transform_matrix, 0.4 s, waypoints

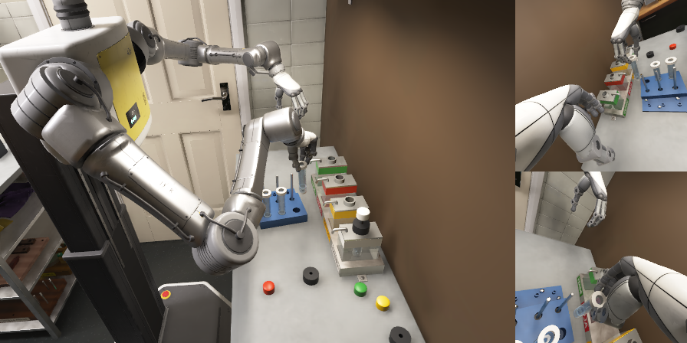R 558 66 1056, 6 7 -100, 61 79 9, 26, tips 15 27 134, 26 69 135, 7 70 135, -11 44 62. L 550 344 1099, 0 0 -100, -70 71 0, 70, tips 12 -8 134, 25 -94 136, 7 -94 136, -12 -94 132. Base. Camera 431 -769 1615, -1 82 -57, 100 -3 -7
right matrix: -0.792 0.608 0.060 0.558 0.610 0.789 0.070 0.066 -0.005 0.092 -0.996 1.056; gripper: 0.026; thumb: 0.015 0.027 0.134; index: 0.026 0.069 0.135; middle: 0.007 0.070 0.135; ring: -0.011 0.044 0.062
left matrix: -0.710 -0.705 0.000 0.550 -0.705 0.710 0.000 0.344 0.000 -0.001 -1.000 1.099; gripper: 0.070; thumb: 0.012 -0.008 0.134; index: 0.025 -0.094 0.136; middle: 0.007 -0.094 0.136; ring: -0.012 -0.094 0.132
base: 0.000 0.000 0.000

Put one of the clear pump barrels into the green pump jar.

right matrix: -0.628 0.750 0.209 0.608 0.778 0.608 0.157 0.124 -0.010 0.261 -0.965 1.101; gripper: 0.012; thumb: 0.016 0.043 0.130; index: 0.025 0.062 0.133; middle: 0.006 0.063 0.132; ring: -0.011 0.046 0.060
left matrix: -0.704 -0.710 -0.001 0.550 -0.710 0.704 0.000 0.344 0.001 0.001 -1.000 1.098; thumb: 0.011 -0.008 0.134; middle: 0.006 -0.094 0.136; ring: -0.012 -0.095 0.132
